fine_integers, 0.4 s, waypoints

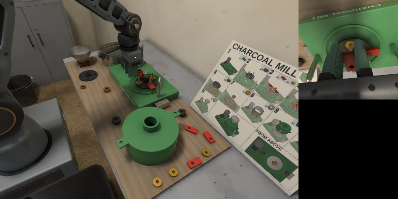R 474 123 140, 0 0 -100, -1 100 0, 21. Base. Camera 243 -420 521, 37 64 -67, 87 -50 1
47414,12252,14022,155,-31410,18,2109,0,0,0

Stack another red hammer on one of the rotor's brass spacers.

47365,12205,12378,120,-31417,16,0,12,1,2
